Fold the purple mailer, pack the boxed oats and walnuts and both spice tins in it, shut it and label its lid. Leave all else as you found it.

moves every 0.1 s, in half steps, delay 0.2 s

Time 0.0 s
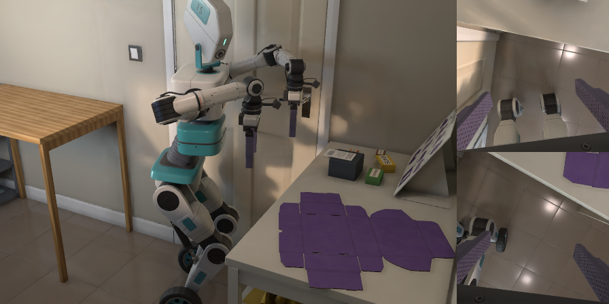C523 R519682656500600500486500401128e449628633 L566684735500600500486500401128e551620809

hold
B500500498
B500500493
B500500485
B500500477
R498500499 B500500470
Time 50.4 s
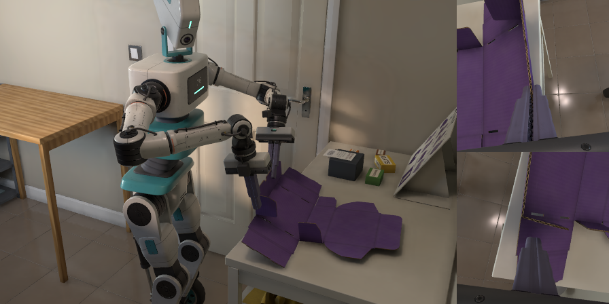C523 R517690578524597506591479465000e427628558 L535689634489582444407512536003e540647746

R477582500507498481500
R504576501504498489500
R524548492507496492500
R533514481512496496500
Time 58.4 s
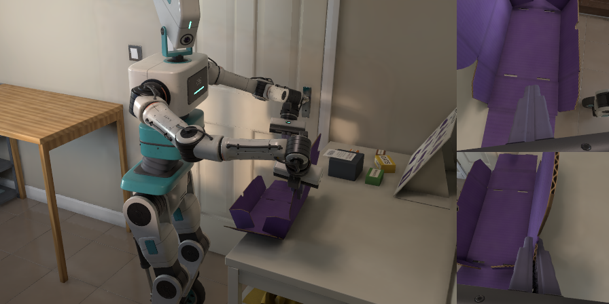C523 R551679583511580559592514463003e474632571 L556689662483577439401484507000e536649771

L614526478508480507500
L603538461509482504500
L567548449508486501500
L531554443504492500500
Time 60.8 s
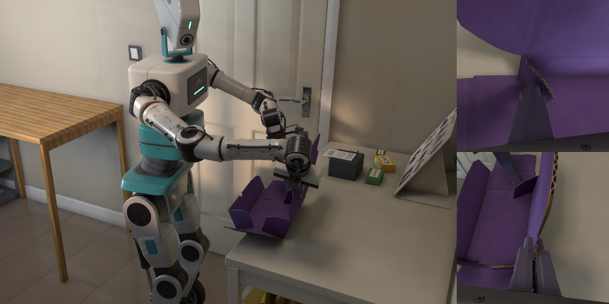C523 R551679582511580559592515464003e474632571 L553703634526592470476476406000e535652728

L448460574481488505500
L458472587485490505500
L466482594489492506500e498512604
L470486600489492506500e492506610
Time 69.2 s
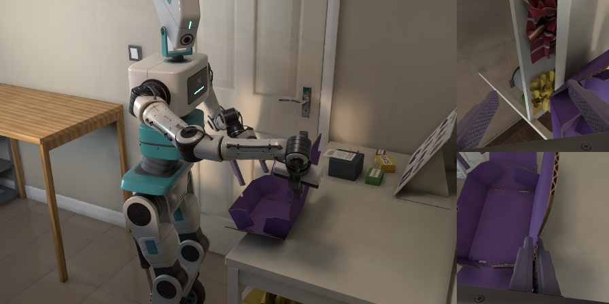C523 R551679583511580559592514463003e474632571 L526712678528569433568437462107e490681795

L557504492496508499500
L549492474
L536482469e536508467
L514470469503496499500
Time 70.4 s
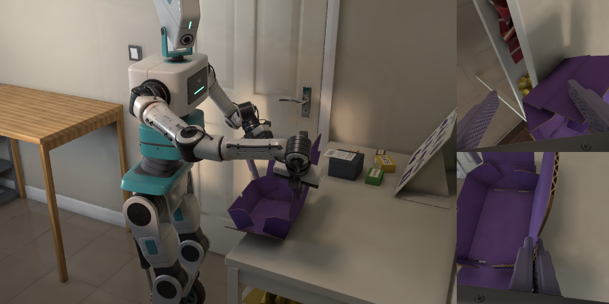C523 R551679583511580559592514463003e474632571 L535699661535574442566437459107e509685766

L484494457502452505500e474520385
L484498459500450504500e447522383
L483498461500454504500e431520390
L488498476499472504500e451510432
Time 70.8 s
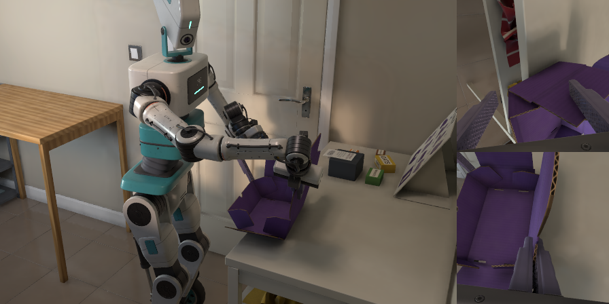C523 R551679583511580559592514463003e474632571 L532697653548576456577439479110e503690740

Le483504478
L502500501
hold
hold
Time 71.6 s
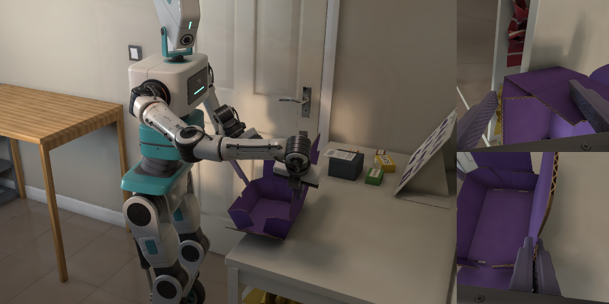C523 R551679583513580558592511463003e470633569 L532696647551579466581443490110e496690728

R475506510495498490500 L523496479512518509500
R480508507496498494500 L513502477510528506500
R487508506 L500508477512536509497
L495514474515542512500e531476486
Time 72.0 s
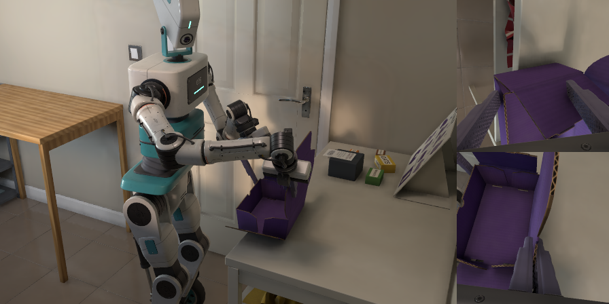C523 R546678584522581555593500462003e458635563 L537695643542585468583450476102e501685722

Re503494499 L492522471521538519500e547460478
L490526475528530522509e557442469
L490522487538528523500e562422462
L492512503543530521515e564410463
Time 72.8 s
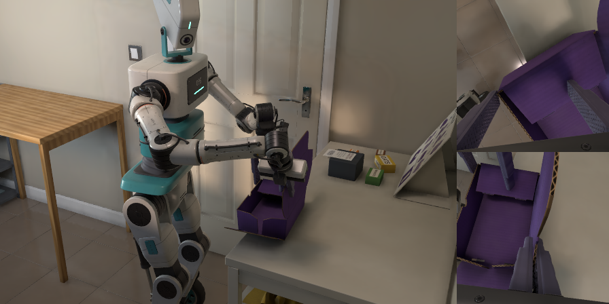C523 R545678584523581554593499462003e457634563 L536699640506600496560493420114e525657713

L530504501504576506500e523454507
L525508490501574503460e507472492
L519514484501568503478
L516520481502560501480
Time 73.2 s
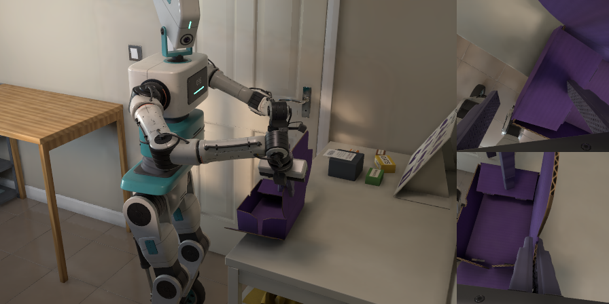C523 R545678585522581554593500463003e457634563 L542699642500600500508500400083e531646715

L511528478501546498500
L507536483501534498482
L505542493500518500500
L503544499
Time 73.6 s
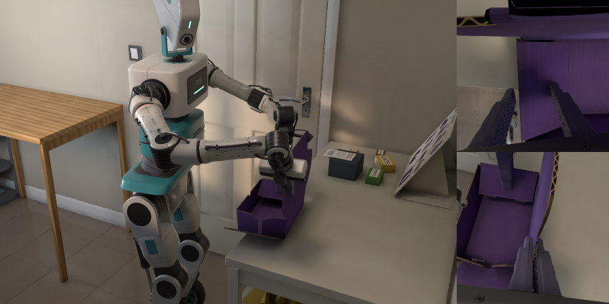C523 R545678585523581554593499462003e457634563 L545704638500600501465501406039e529644710

L501534503
L499518502500500500481
L502506507
L500502504498500499490
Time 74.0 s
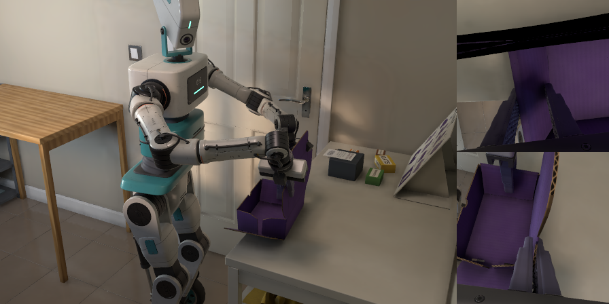C523 R545678584523581554593499462003e457634563 L546709639500600501463501407025e529646711

L503502510500498500490
L506502513503498499490
L506502513503498497490
L503504508505498498490
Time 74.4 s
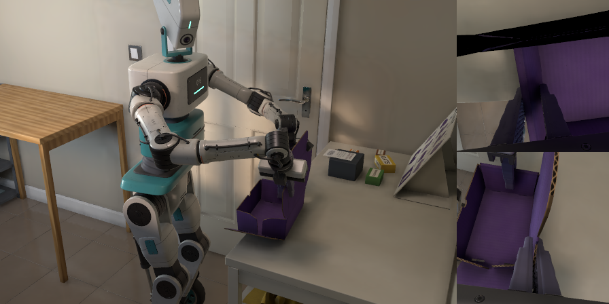C523 R545678585523581554593499463003e457634563 L547709640499600498462498407021e530648714

L504504506505498498490
hold
hold
L502504505
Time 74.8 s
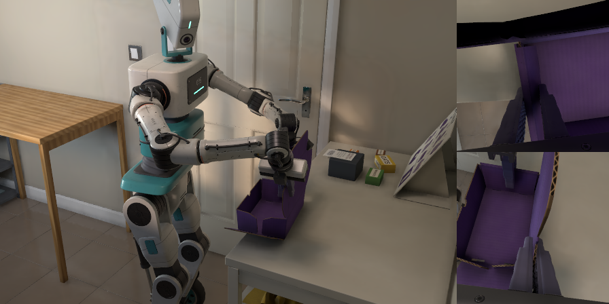C523 R545678585522581555593499463003e457634563 L547709640499600498462497407019e531648715

L501508498505498498518
L496516488
L494518483
L494518483
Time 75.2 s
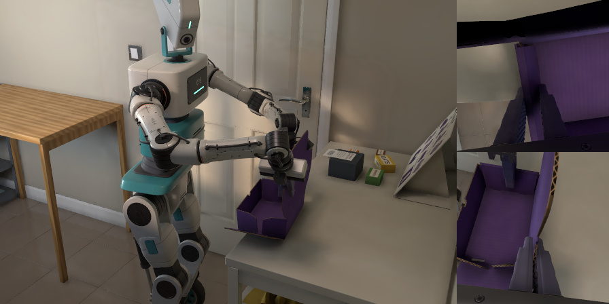C523 R545678585522581554593499463003e457634563 L547709640499600498462498407018e530647714

L496516494502500501492
L502502507502500501481
L504500512500500500490
L507498516501498498466
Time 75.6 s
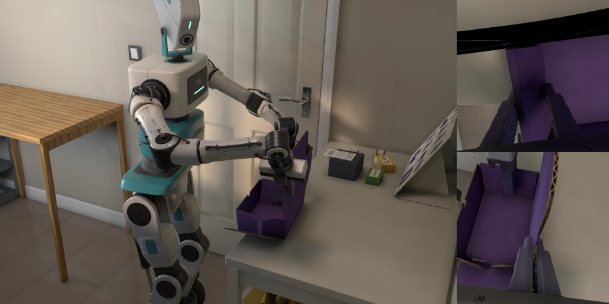C523 R545678585522581554593500463003e457634563 L546711639500600500462499407037e529648712

L505498510
hold
hold
L503502503
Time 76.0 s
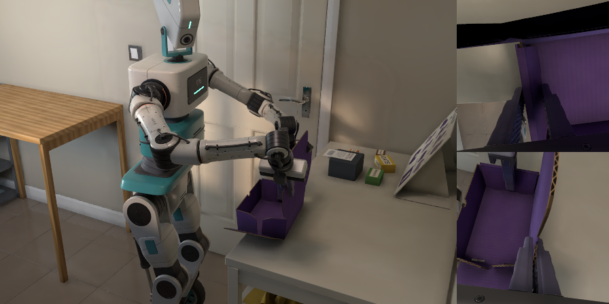C523 R545678585522581555593500463003e457634563 L547711641500600499463499407022e530648714

hold
hold
R501508498499500502510 L501504498
R501506498500500500517 L500506500500500500500
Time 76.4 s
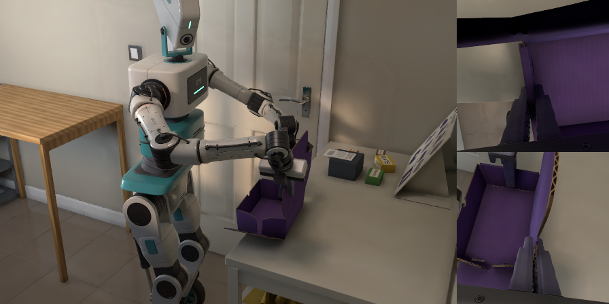C523 R545678585522581554593500463003e457634563 L547711641500600500463500407009e530648714

R501504498 L500508500
R500494494500500500510 L500510500
R491462473
R481430450499500502504
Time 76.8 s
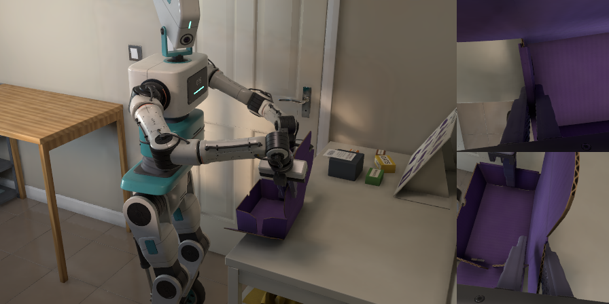C523 R545679585522581554593500463025e457634563 L547711641500600500462500407009e530649715

R474418439499502502500
R472426440498508506497
R462464442493530519500
R454502446488552530492
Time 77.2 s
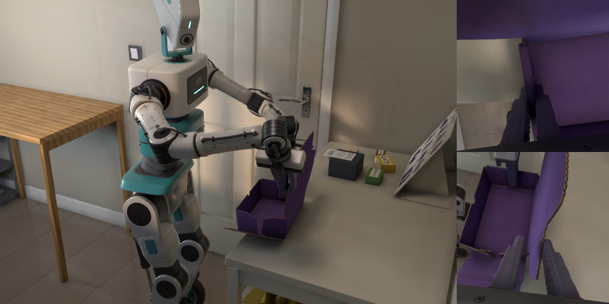C523 R541664574522581554592500461029e457627562 L547711641500600500462500407009e530649715

R451522449486562537500
R451528449484566541496
R452530451484566541500
R451532455486568537500e474490494
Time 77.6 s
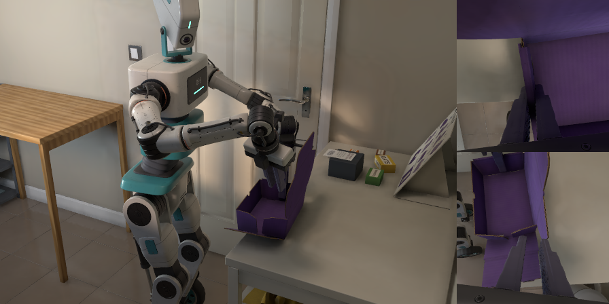C523 R529665561519592534563516424017e448625559 L547711641500600500463500407009e530649714

R451532470485572533500e468492494
R451534488487574527500
R453536499487576523500
R456534502488572521500
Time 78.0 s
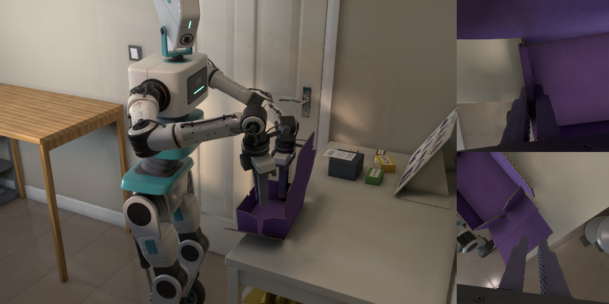C523 R520671555509598518518516403017e441624558 L547711641500600500463500407009e530648714

R475520503493544512500
R493508502
R500502500
R501502498500500500500
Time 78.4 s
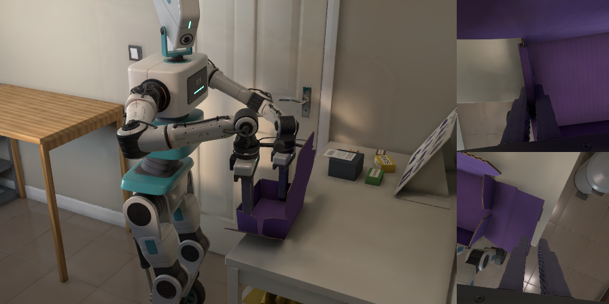C523 R512676555504600508476509403017e437625557 L547711641500600500463500407009e530648714

hold
R501506498499500502500
R495540485497506503500
R490578470494514504500
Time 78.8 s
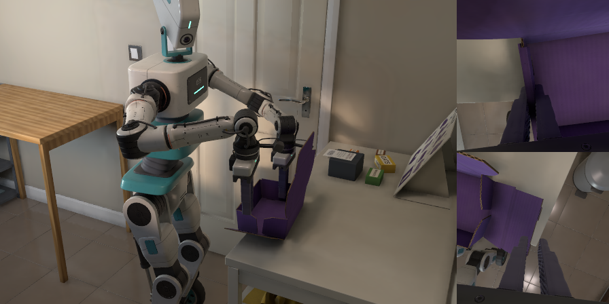C523 R512678554503600507475508404017e437625558 L547711641500600500463500407009e530648714

R488596465492518503500
R489598468492516503500
R493592480495508502500
R500578496
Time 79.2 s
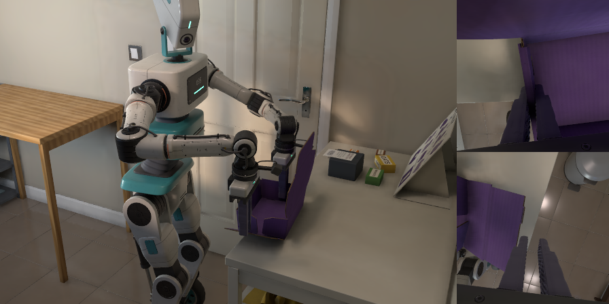C523 R510696548501600502464502407017e435629558 L547711641500600500463500407009e530648715

R508530518503502499500e502502501
R517480539506502496503e503490499
R519450544508500495500
R518444543510498497512
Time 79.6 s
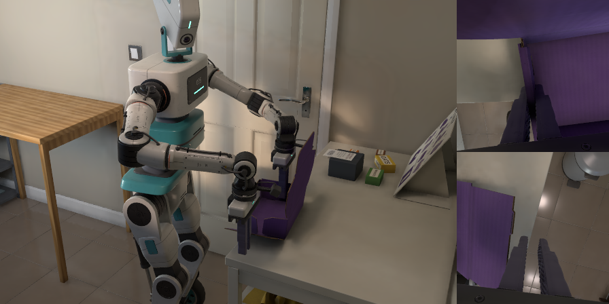C523 R511703551502600504463504407017e436630558 L547711641500600500463500407009e530648714

R519446546510500497500
R522450549510500497524
R523456552510500497500
R523462556510500497516
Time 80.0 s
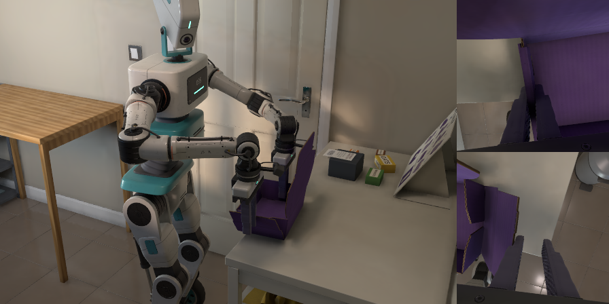C523 R515691561504599511463511408044e437628558 L547711641500600500463500407009e530649714

R526476561508500497500
R528492567508500497506
R526508566
R526518561499500502500
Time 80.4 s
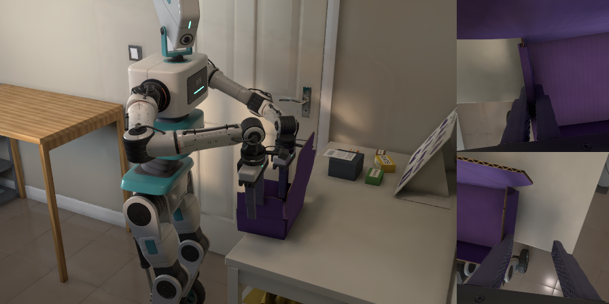C523 R521686577507598517463518409066e442628558 L547711641500600500463500407009e530648714

R522532554490500505500e544504508
R521546547483498506500
R514556536479498509500
R511562526481500510488
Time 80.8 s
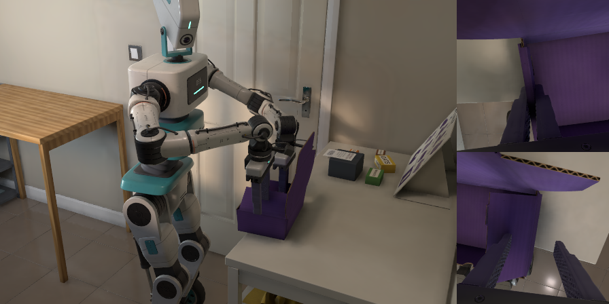C523 R525692587504599509463510408065e450630560 L547711641500600500463500407009e530649714

R508560518490500505500
R505556510497500501471
R499550497
R496542488
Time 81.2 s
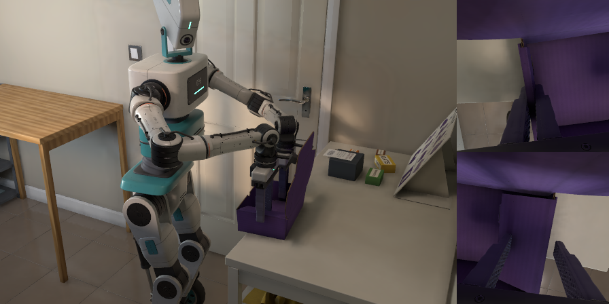C523 R527704591500600500463500407058e457635563 L547711641500600500463500407009e530649714

R498528495
R498514495500500500481 L500510500
R497504490
R500502496502498501490
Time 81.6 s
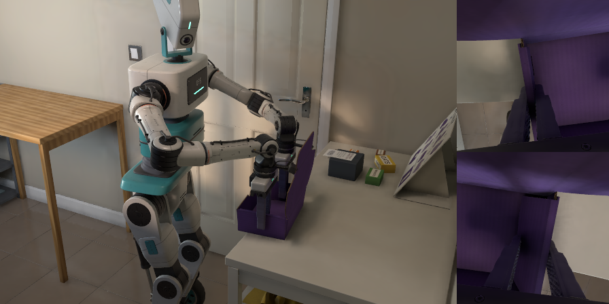C523 R526709589500600499462499407021e456636563 L547711642500600500463500407009e530649715

R497502490500500500490
R494502487500500500491
R496502488499500502492
R497502492497500501494
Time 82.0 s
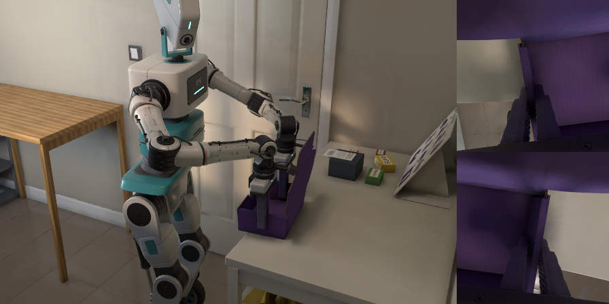C523 R525709587501600501463501407010e455636562 L547711642500600500463500407009e530649715

R498502495497500501495
hold
hold
R509496505 L509500505
